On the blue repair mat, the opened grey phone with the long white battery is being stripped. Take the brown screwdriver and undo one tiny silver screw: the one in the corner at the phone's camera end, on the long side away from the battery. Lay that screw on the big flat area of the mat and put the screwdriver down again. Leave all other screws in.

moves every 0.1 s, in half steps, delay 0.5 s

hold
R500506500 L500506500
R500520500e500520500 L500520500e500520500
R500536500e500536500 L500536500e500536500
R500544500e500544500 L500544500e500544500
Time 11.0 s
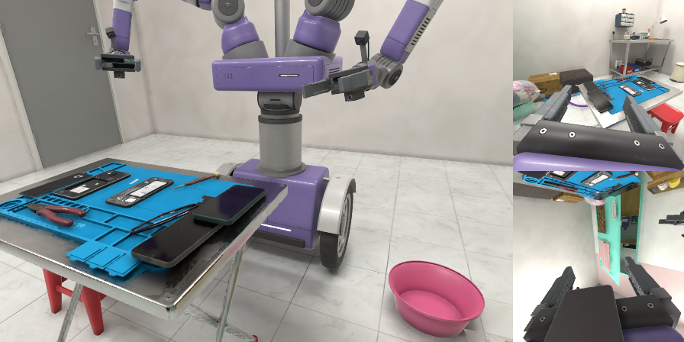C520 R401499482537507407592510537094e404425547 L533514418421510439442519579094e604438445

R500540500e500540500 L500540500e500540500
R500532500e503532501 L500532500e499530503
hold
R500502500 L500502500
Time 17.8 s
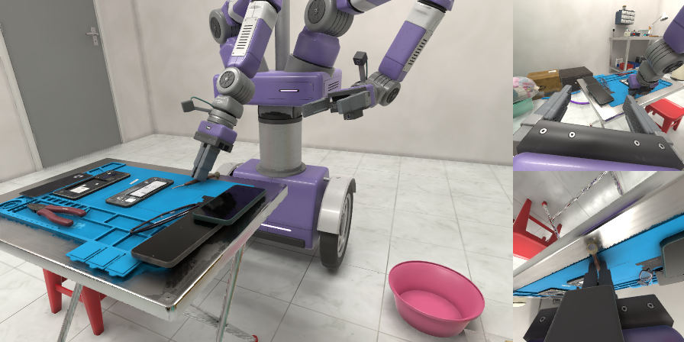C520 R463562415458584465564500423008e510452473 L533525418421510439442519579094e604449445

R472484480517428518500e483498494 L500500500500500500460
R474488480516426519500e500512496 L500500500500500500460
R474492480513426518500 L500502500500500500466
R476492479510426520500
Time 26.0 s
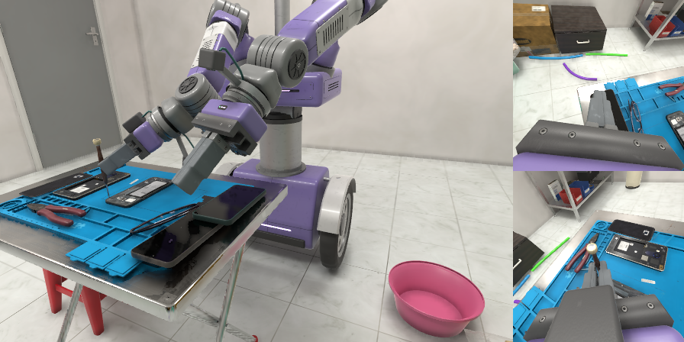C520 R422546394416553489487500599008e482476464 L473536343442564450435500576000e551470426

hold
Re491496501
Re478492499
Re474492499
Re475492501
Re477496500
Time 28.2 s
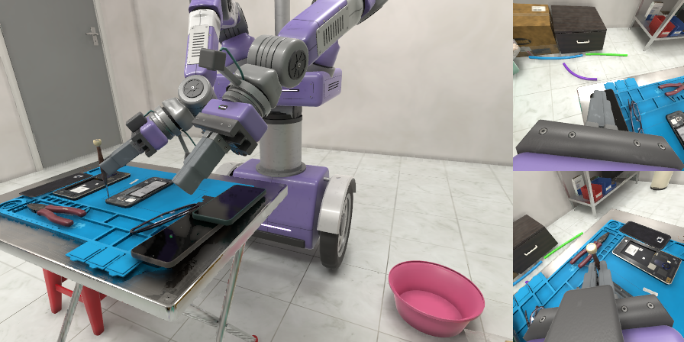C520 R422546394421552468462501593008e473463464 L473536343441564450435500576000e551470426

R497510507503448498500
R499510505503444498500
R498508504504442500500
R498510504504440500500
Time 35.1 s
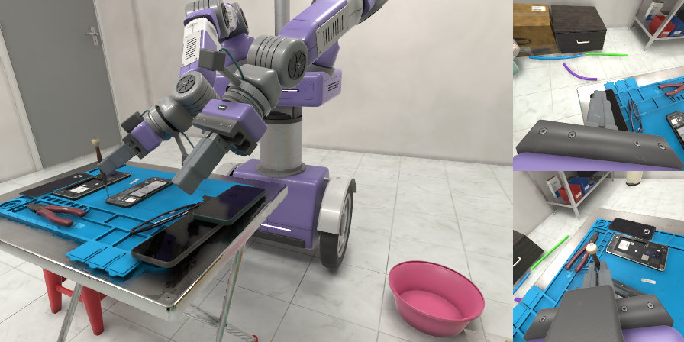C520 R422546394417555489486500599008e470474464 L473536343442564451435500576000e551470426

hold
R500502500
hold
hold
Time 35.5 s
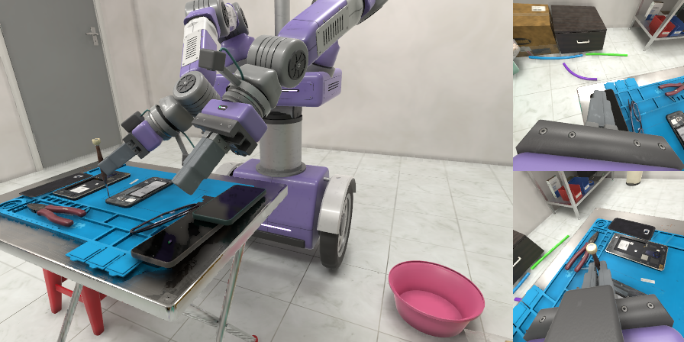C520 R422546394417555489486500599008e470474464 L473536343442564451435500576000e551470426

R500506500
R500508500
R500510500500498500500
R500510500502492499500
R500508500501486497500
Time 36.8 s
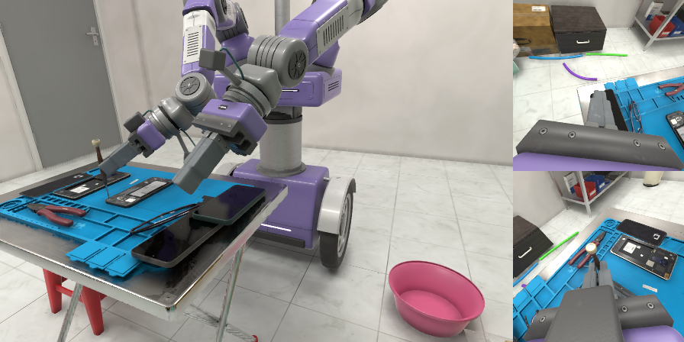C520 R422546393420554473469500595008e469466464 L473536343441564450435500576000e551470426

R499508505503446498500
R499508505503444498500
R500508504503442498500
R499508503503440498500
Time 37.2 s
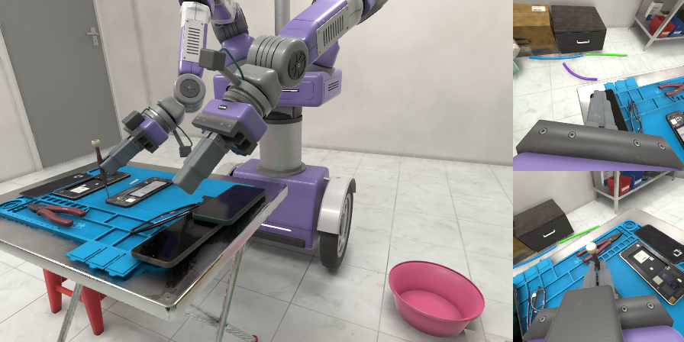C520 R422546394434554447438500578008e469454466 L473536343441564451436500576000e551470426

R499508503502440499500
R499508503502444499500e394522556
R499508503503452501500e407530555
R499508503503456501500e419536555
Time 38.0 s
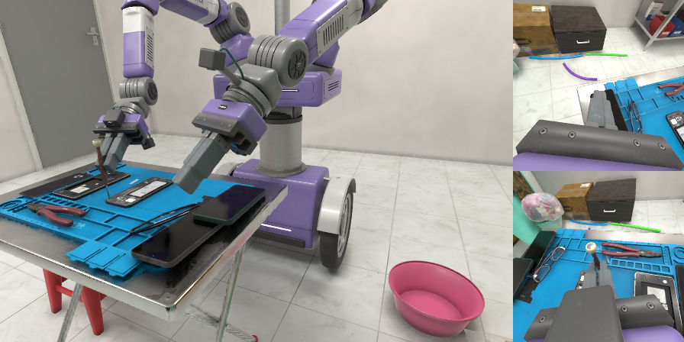C520 R422546394491554417401501512008e433450480 L473536343441564450436500576000e551470426

R497506499501460502500
R497506499501456502500
R498506501503458501500
R499506503504464502500
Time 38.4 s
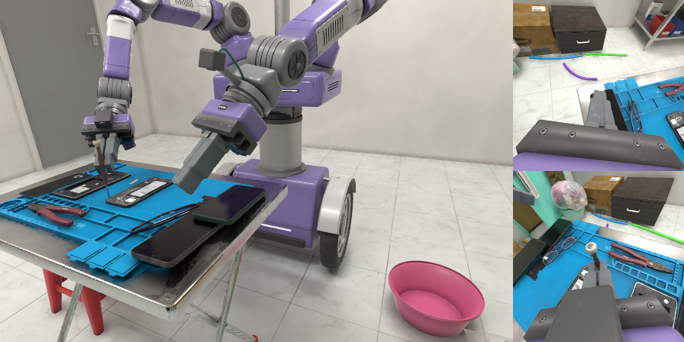C520 R421546394517554418402500480008e419457490 L473536343441564450435500576000e551470426

R498506501502472503500
R500506500501478502500
R500506500501486502500
R501506502501492502500
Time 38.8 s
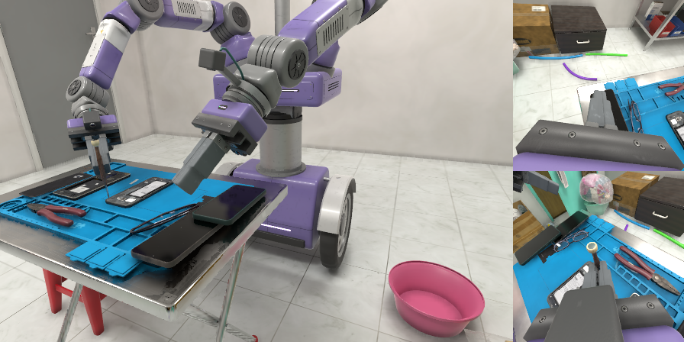C520 R421546394538554425411500455008e422463486 L473536343442564450435500576000e551470426

hold
hold
R500500500
R499494498
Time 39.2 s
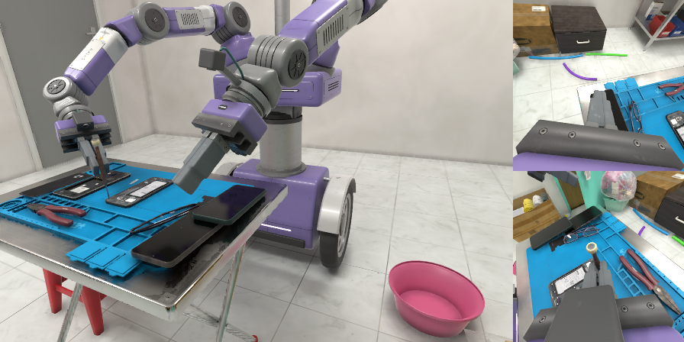C520 R420546394554555436424500435008e425473483 L473536343442564450435500576000e551470426

R499492498
R499492498
R500496500500506500500
R501498502500514500500
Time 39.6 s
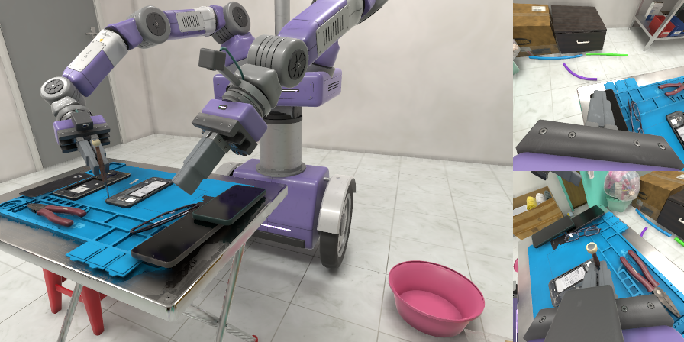C520 R420546394555555437425500434008e425476483 L473536343441564450435500576000e551470426

R504498502500526500500
R501500502500538500500
R500498500500548500500
R500500500500554500500
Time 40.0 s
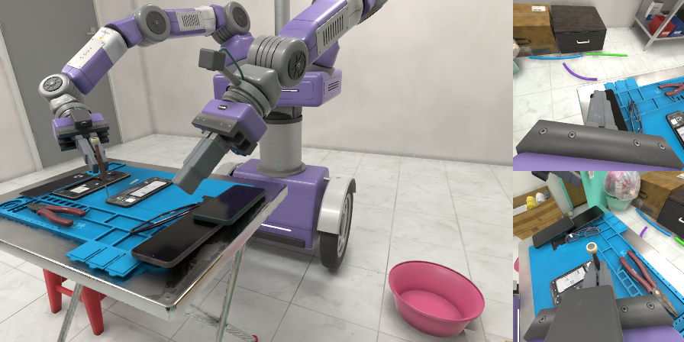C520 R420545394555556438425500434008e426474483 L473536343442564451435500576000e551470426

R504500502500548500500e461480544
R502502503500536500500
R504502502502526499500e492496510
R504502500502524499500
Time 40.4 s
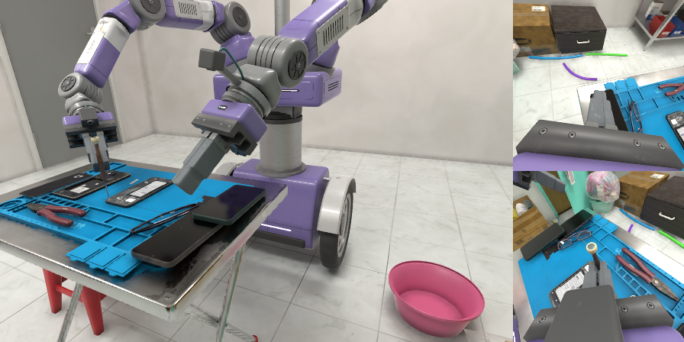C520 R420545394539555426412500453008e423463485 L473536343441564451436500576000e551470426

R500500500500526500500
R497500499501528502500
R497500499501536502500
R499500498500548500500
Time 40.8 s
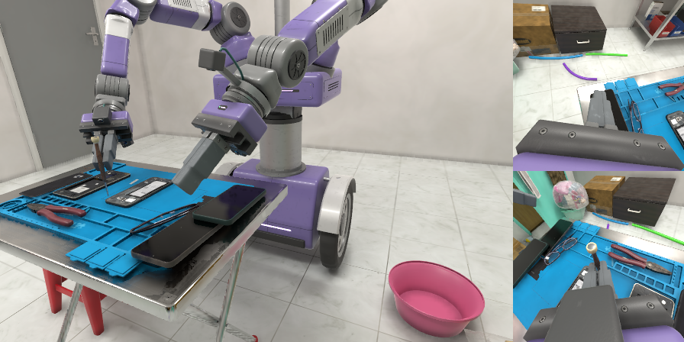C520 R421545394514555418401500483008e417457492 L473536343442564450435500576000e551470426

R499500498500554500500
R498500501501558502500
R498500501501562502500e604494452
R499500498499564503500
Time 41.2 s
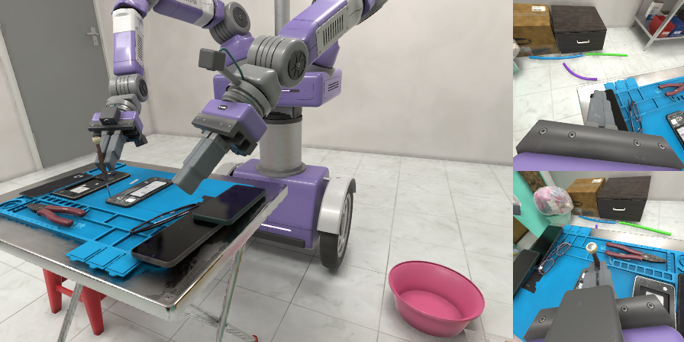C520 R422545394498556417400501503008e424452487 L473536343442564450435500576000e551470426

R501500497498564501500e591520465
R504500495498564501500e554534477
R502502496500564500500e526550482
R500506500500566500500
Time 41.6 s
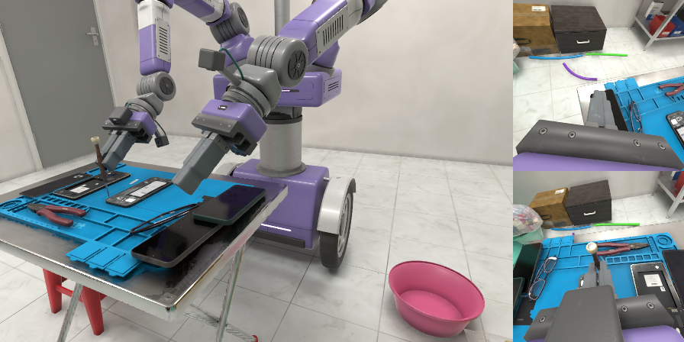C520 R422545394466556424409500541008e443446475 L473536343442564451435500576000e551470426

R501504502499562498500
R504504502501554497500
R500502500502542499500
R500502500500528500500
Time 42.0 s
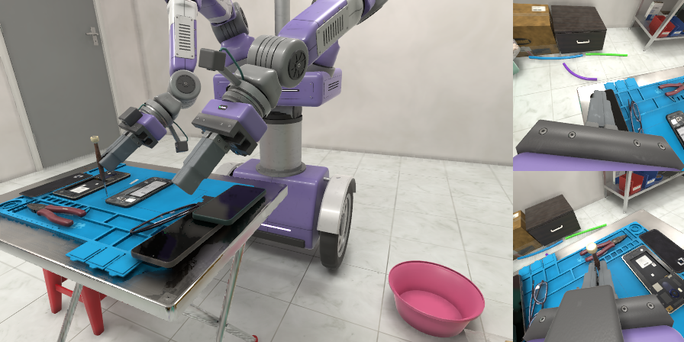C520 R422545393434555448438500578008e460450468 L473536343442564450435500576000e551470426

R500500500498516501500
R499500498
R500502500
R499502498
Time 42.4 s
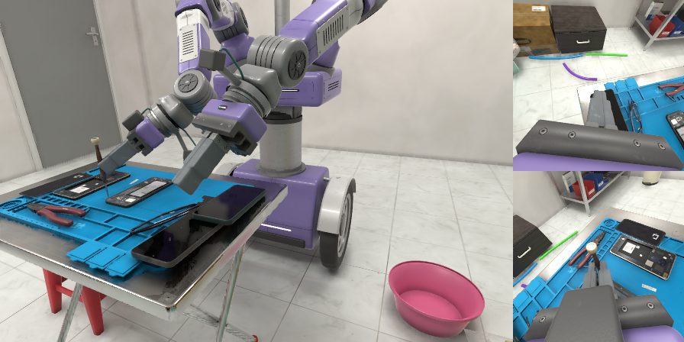C520 R422545394420556477473500596008e465465465 L473536343442564450435500576000e551470426

R499502498
R500502500
hold
hold
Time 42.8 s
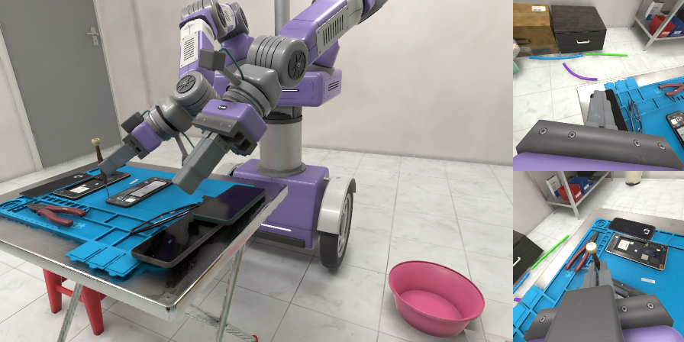C520 R422546394418555489487500599008e468475464 L473536343442564451435500576000e551470426

R500498500
R500496500
hold
hold
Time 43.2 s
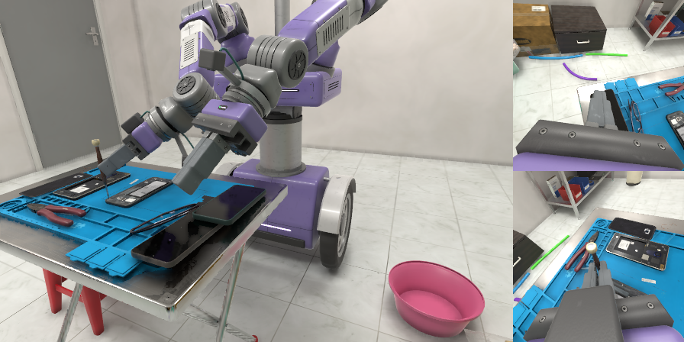C520 R422546394417555489486500599008e468475464 L473536343442564451435500576000e551470426

R500500500
R500502500
hold
R500504500
hold
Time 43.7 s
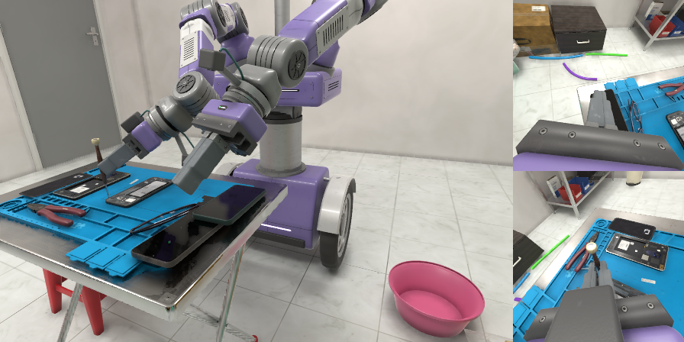C520 R422546394418555489486500599008e468475464 L473536343442564451435500576000e551470426

hold
hold
hold
hold
hold
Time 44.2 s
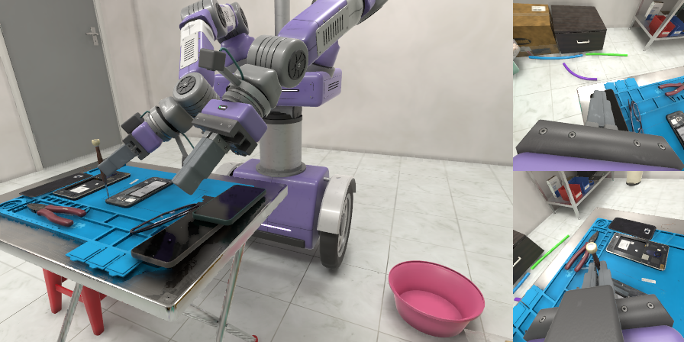C520 R422546394417555489486500599008e468475464 L473536343442564451435500576000e551470426

hold
R500500500
R500498500
R501496502
R501498502
R500500500
hold
R498502501
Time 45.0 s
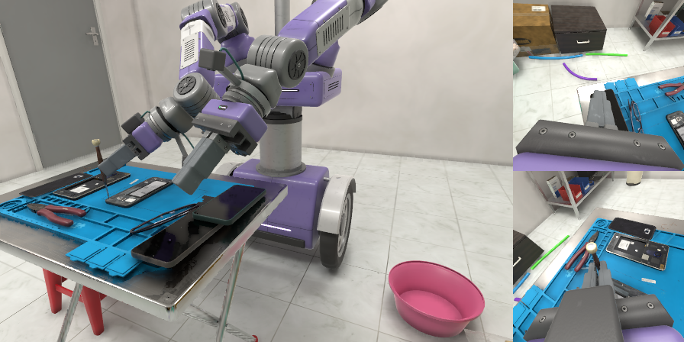C520 R422546394417555489486500599008e468475464 L473536343442564451435500576000e551470426

R500502500
R500502500
hold
hold
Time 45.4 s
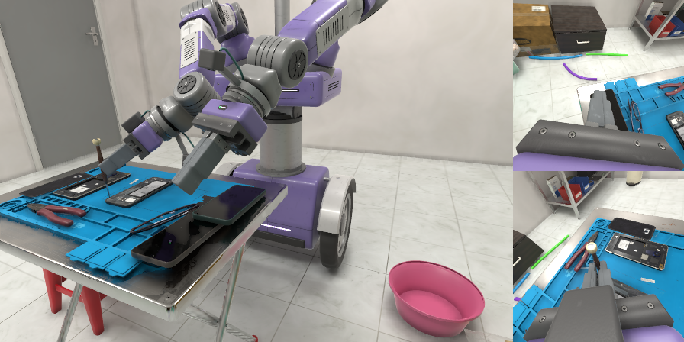C520 R422546394418555489486500599008e468474464 L473536343442564451435500576000e551470426

R500500500
R500498500
hold
R499498498
hold
R500502500
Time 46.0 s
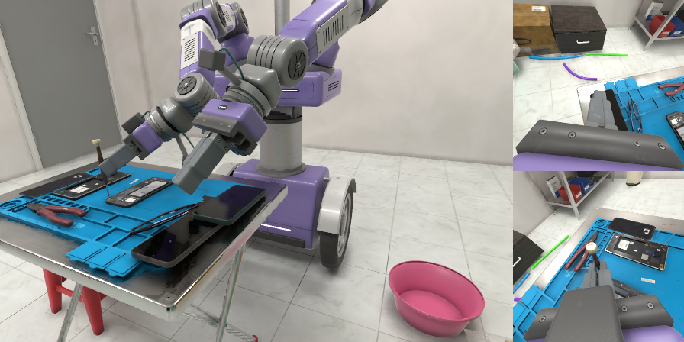C520 R422546394417555489486500599008e468475464 L473536343442564450435500576000e551470426

hold
R500502500
hold
hold
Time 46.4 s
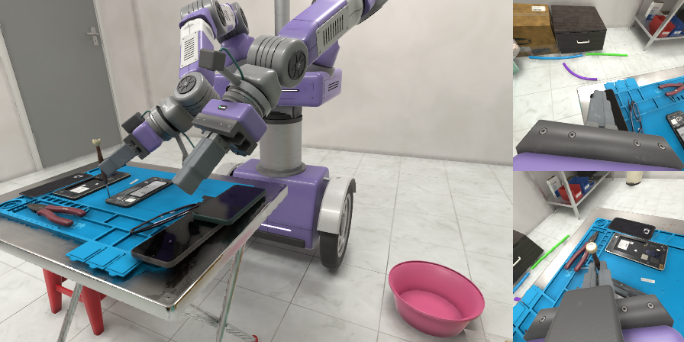C520 R422546394418555489486500599008e468474464 L473536343442564451435500576000e551470426

R500506500
R501510502
R501510502500498500500
R501510502502492499500
R500510500502486499500
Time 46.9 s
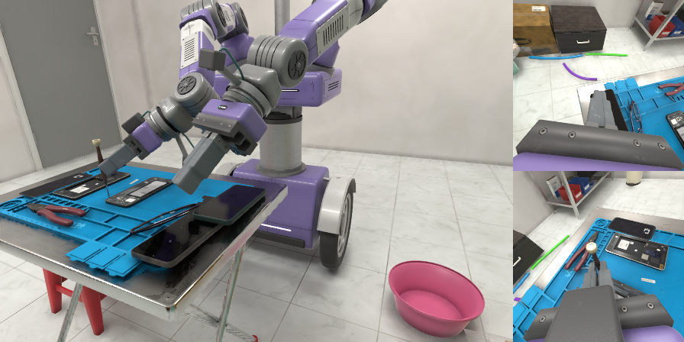C520 R422546394417555489486500599008e468475464 L473536343442564451435500576000e551470426

R500510500501480497500
R499510503501472497500
R499510503501468497500
R500510504502464499500
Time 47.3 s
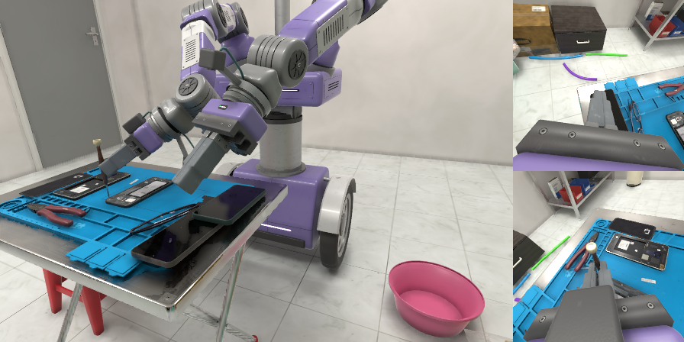C520 R422546394417554487485500599008e468475464 L473536343441564450435500576000e551470426

R499510503503460498500
R498510504502460496500
R499510505502460496500
R500510504503462498500
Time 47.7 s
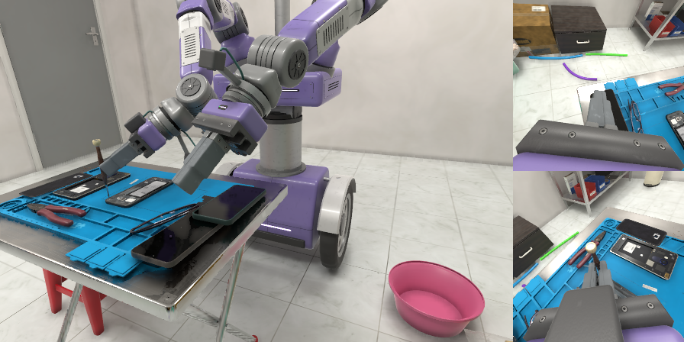C520 R422546394420554473469501595008e466466465 L473536343441564450435500576000e551470426

R500510504503466498500
R500510504503470498500
R500510504503476498500
R500510504503482498500
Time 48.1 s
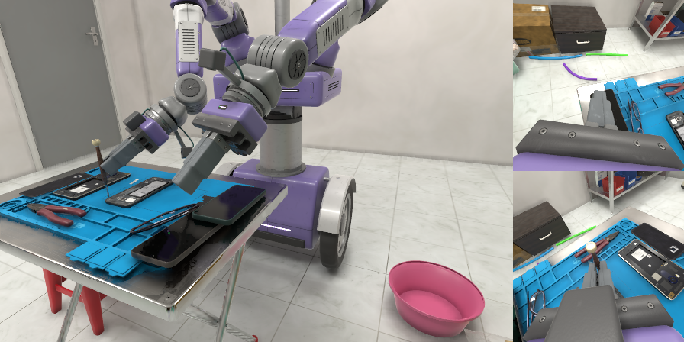C520 R422546394431554452443501582008e463455466 L473536343441564450436500576000e551470426

R502510503503488498500
hold
hold
R502510503503496498500
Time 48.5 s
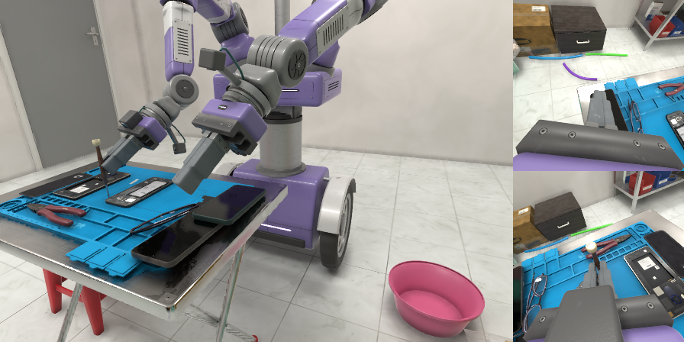C520 R422546394444554437425500566008e457450469 L473536343441564450436500576000e551470426

R503510505503492498500
R503510505503486498500
R500510504503482498500
R499510503503476498500
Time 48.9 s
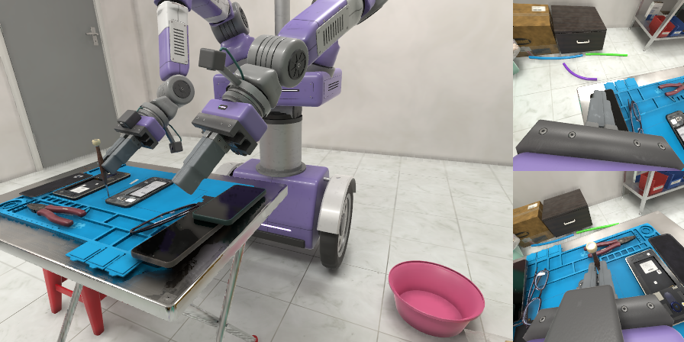C520 R422546394449554433421500561008e454449470 L473536343441564450435500576000e551470426

R499510503503470498500
R499510503503466498500
R499510503502464499500
R499510503503462501500
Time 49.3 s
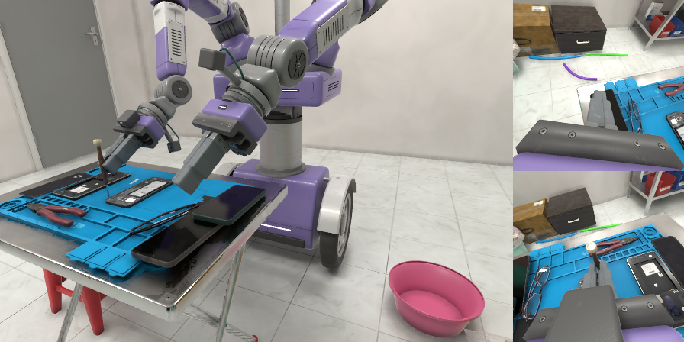C520 R422546395454554429416500555008e451449471 L473536343441564450435500576000e551470426

R499510503504462500500
R499510503503464498500
R499510503502468499500
R499510503503472501500
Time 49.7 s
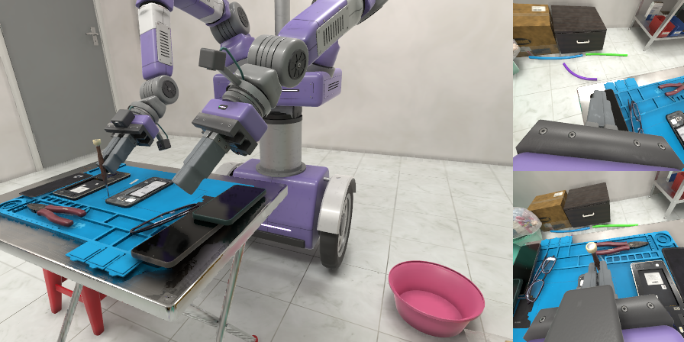C520 R422546395471554421406501535008e442448475 L473536343441564450436500576000e551470426

R499510503503478501500
R499510503503484501500
R499510503503490501500
hold
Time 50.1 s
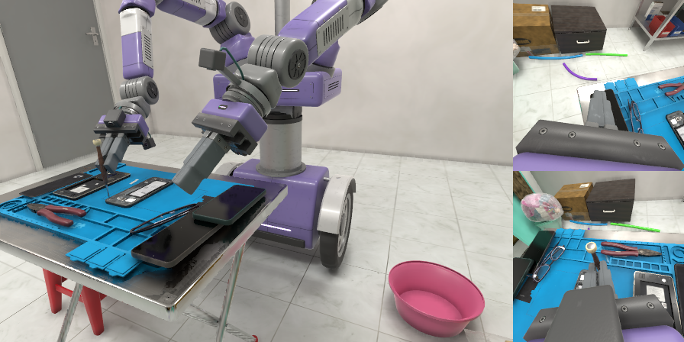C520 R421546395493554416400501509008e429451483 L473536343441564450436500576000e551470426

hold
hold
R499510503504496500500
R499510503503490498500
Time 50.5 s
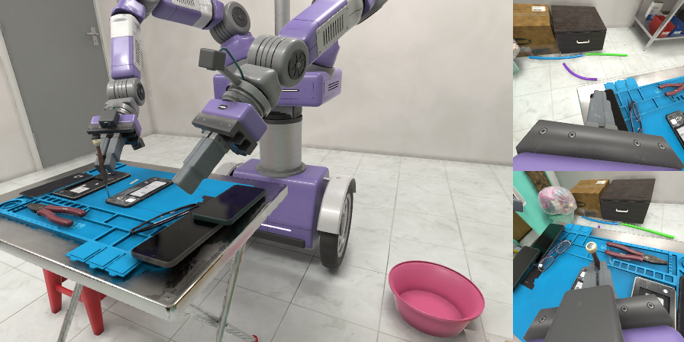C520 R421546395504554416400500495008e421455489 L473536343441564450436500576000e551470426

R501510502502484499500
R501508502503478501500
R498508501503476501500e477534520
R494508501500478500500
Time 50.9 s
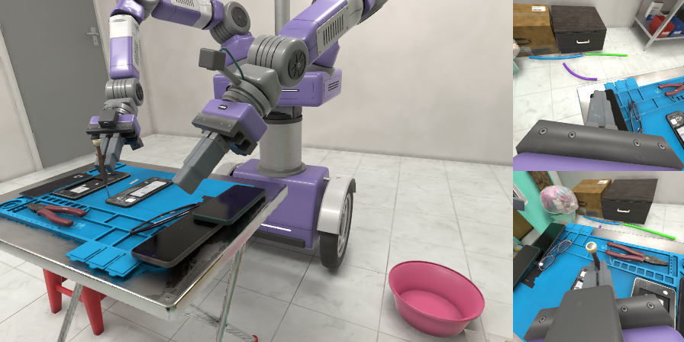C520 R421546395506554416400500493008e420455490 L473536343441564450435500576000e551470426

R497508502501476502500
R498508501501470502500
R498508501503464501500
R497508499504464502500
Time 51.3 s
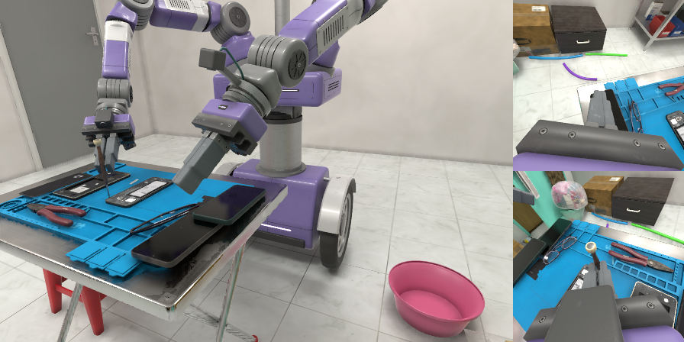C520 R421546395515554417402500482008e414460495 L473536343441564450435500576000e551470426

R498508501504464502500
R498508501501468502500
R498510501501474502500
R501510502501482502500
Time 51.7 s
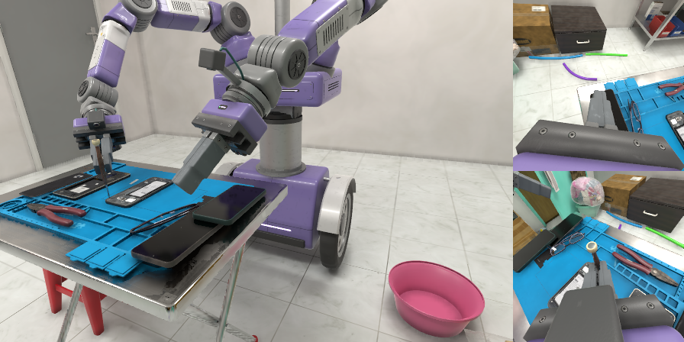C520 R421546395533553422408500461008e416462492 L473536343441564450435500576000e551470426

R501510502502488503500
hold
hold
R501510502503500501500
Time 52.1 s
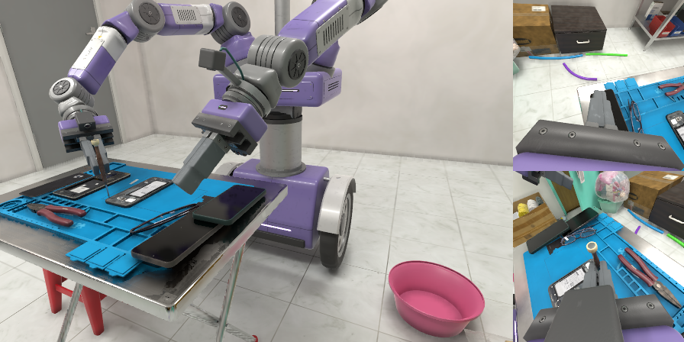C520 R420546394551554433421500439008e422470486 L473536343442564450435500576000e551470426

hold
hold
R500502500
R500494500
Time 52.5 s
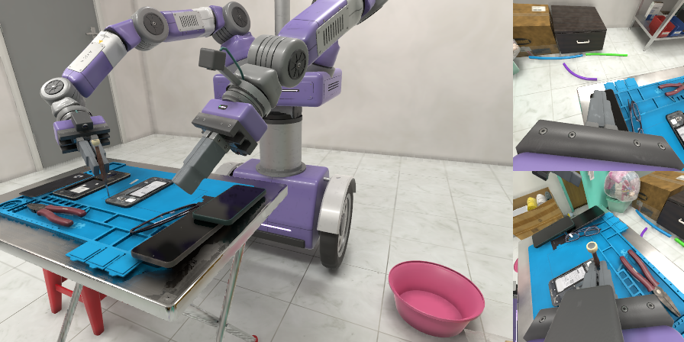C520 R420546394556554437425500434008e424476484 L473536343441564450435500576000e551470426

R500494500501506502500
R502494499500514500500
R502498499500526500500
R500498500500538500500
R501498502500546500500e469444537
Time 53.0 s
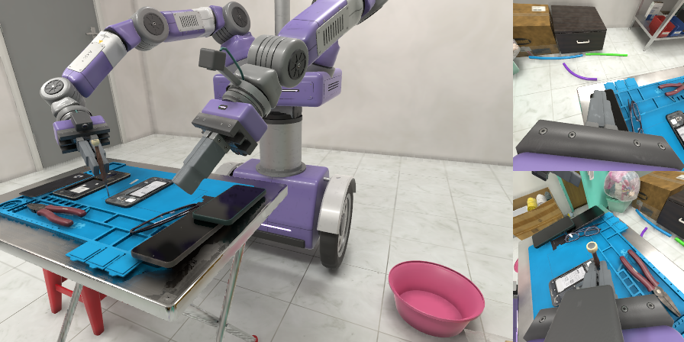C520 R420546394556554437425500434008e424476484 L473536343441564450435500576000e551470426

R500500500498550501500
R501500502500544500500
R502500503503530501500e467510538
R504500502502520499500
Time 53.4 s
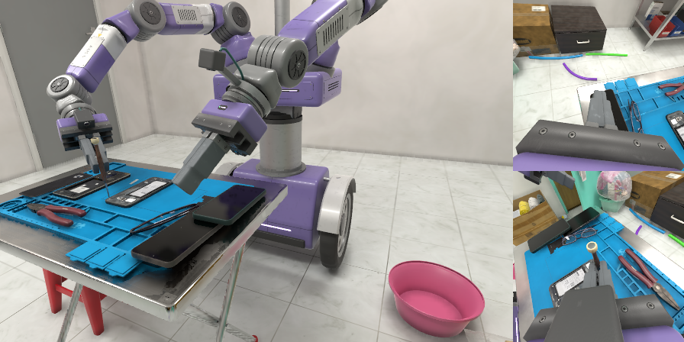C520 R420546394548555432418500442008e422468486 L473536343442564451435500576000e551470426

R505502501500518500500e500496500
R503502501500518500500
R499500498500518500500
R497500499501520502500
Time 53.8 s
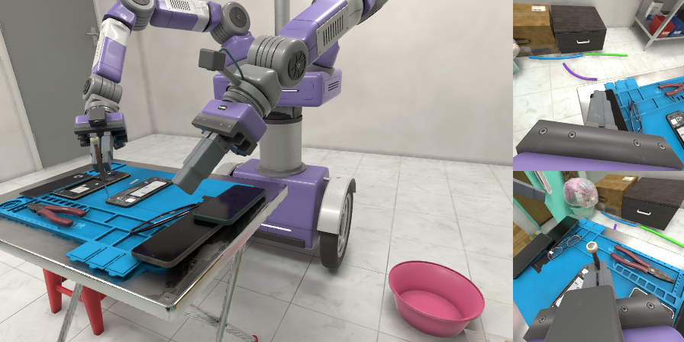C520 R421545394522554419404500474008e414461495 L473536343441564451436500576000e551470426

R497500499501520502500
R497500499500520500500
R499500498500528500500
R502500499500544500500
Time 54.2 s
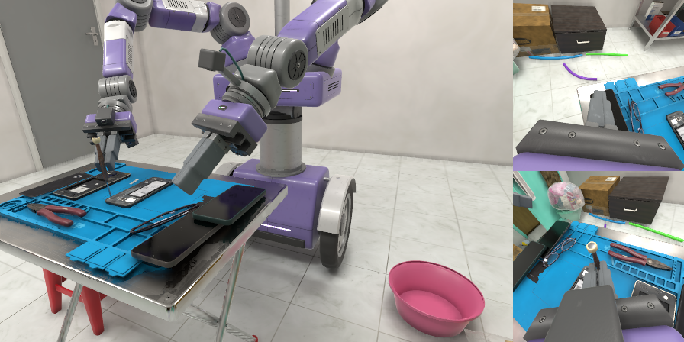C520 R422545395511555417401501488008e414460496 L473536343442564451435500576000e551470426

R502498499501554502500
R498500501501560502500
R498502501501564502500
R502502499501568502500e604508452
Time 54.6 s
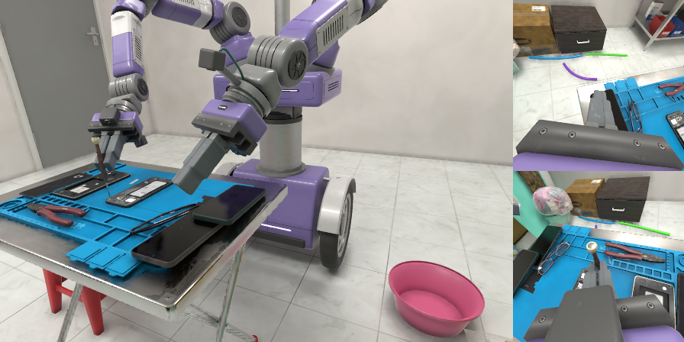C520 R421545394499555417400501502008e421453489 L473536343442564451435500576000e551470426

R502500496498568501500e575526465
R503502498498566501500e546542475
R504504500500566500500
R504504500501568497500
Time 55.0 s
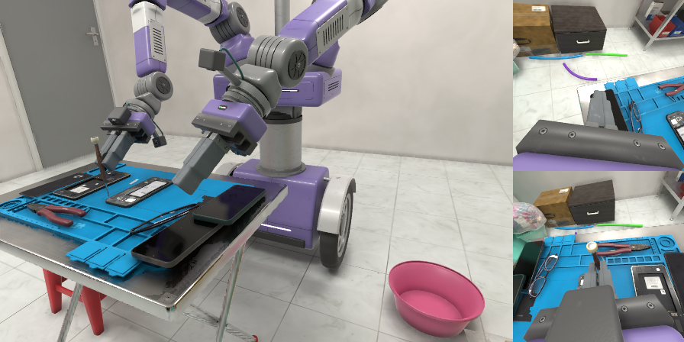C520 R421545394473555421405500532008e439448477 L473536343442564450435500576000e551470426

R504504500501560497500
R503504501500550500500
R500502500500536500500
R500502500500522500500
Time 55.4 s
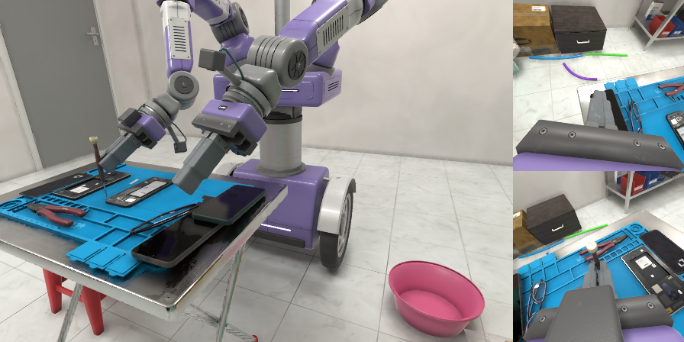C520 R421545394435554447436500577008e455452469 L473536343442564450435500576000e551470426

R498500501500512500500
R500502500
hold
R499504498
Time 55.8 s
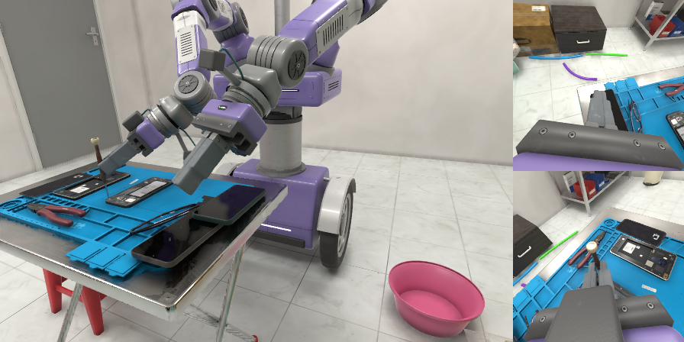C520 R422546394419555480476500597008e464468465 L473536343442564450435500576000e551470426

hold
hold
hold
hold
